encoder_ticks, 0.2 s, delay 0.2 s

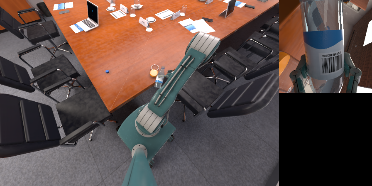R joints 84 51 108 -130 -93 76, 207 -326 99, 69 70 -18, -25 47 85, 48. Camera -14 108 713, 33 -32 -89, -69 -72 0
3004,2628,3282,565,993,2908,48

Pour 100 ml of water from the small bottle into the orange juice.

2947,2628,3306,611,990,2993,39
